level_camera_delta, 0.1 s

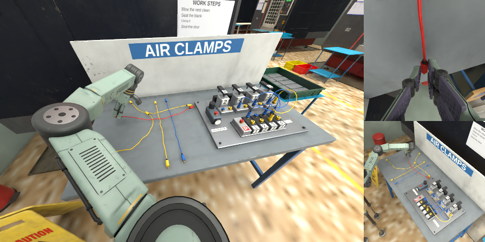R -352 437 511, -53 83 -20, 1 -23 -97, 12. Base. Head -4 44. Camera 493, 0 69 72, 100 0 0

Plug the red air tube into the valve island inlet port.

R522460500504491485488 B500500500
